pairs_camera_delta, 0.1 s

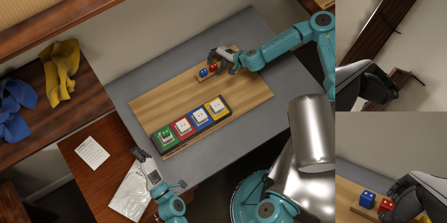R 196 -198 1701, -38 43 82, -46 -86 24, 38, tips 15 20 124, 21 73 126, 4 73 126. L -106 134 1333, -58 -50 64, 18 69 70, 0, tips 14 -41 124, 21 -50 126, 4 -50 125. Base. Camera 2421, -4 -38 -92

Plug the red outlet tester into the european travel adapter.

R: position x=+0 y=+3 z=+10 rotation rx=+0.2 ry=+0.1 rz=+0.2 grip=+1 thumb thumb_x=+0 thumb_y=+1 thumb_z=+0 index index_x=+0 index_y=+0 index_z=+0 middle middle_x=+0 middle_y=+0 middle_z=+0 | L: thumb thumb_x=+1 thumb_y=-3 thumb_z=-1 index index_x=+0 index_y=+2 index_z=-1 middle middle_x=+0 middle_y=+0 middle_z=+0 | base forward=+0 left=+0 turn_left=+0.0
